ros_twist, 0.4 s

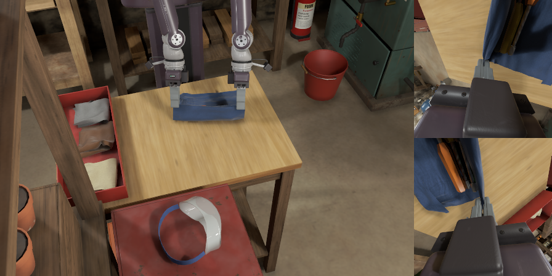R 456 -102 861, 42 -13 -90, 86 -25 43, 7. L 525 114 861, 44 -13 -89, -86 25 -45, 2. Base. Camera 1555 -219 1874, -66 14 -74, 23 97 -3

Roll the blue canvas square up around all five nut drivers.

right_twist: {linear: {x: -0.023, y: 0.011, z: 0.000}, angular: {x: 0.06, y: 0.17, z: 0.00}}
right_gripper: {position: 0.008}
left_twist: {linear: {x: -0.021, y: 0.003, z: 0.000}, angular: {x: 0.06, y: 0.18, z: 0.01}}
left_gripper: {position: 0.000}
cmd_vel: {linear: {x: 0.000, y: 0.000}, angular: {z: 0.000}}
